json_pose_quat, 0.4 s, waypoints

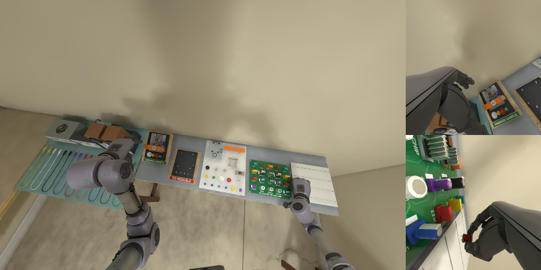R 252 -605 69, 11 -75 -65, 98 -1 18, 5, tips 16 33 124, 22 60 125, 5 45 62, -12 43 56, -28 40 50. L 427 264 374, 6 6 -100, -99 15 -5, 96, tips 15 12 123, 26 -105 124, 5 -106 125, -16 -106 122, -40 -102 103. Base. Head -6 64. Camera 221 -6 930, 43 -4 -90, -10 -100 0
{"right": {"position": [0.252, -0.605, 0.069], "rotation": [0.346, 0.671, 0.613, -0.232], "gripper": 0.005, "thumb": [0.016, 0.033, 0.124], "index": [0.022, 0.060, 0.125], "middle": [0.005, 0.045, 0.062], "ring": [-0.012, 0.043, 0.056], "little": [-0.028, 0.040, 0.050]}, "left": {"position": [0.427, 0.264, 0.374], "rotation": [0.045, -0.651, 0.758, 0.002], "gripper": 0.096, "thumb": [0.015, 0.012, 0.123], "index": [0.026, -0.105, 0.124], "middle": [0.005, -0.106, 0.125], "ring": [-0.016, -0.106, 0.122], "little": [-0.040, -0.102, 0.103]}, "base": [0.000, 0.000, 0.000], "head": [-0.099, 1.122]}

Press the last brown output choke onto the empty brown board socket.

{"right": {"position": [0.241, -0.615, 0.043], "rotation": [0.391, 0.647, 0.598, -0.266], "gripper": 0.000, "thumb": [0.017, 0.043, 0.121], "index": [0.021, 0.050, 0.122], "ring": [-0.012, 0.042, 0.056], "little": [-0.028, 0.041, 0.050]}, "left": {"position": [0.427, 0.264, 0.373]}}
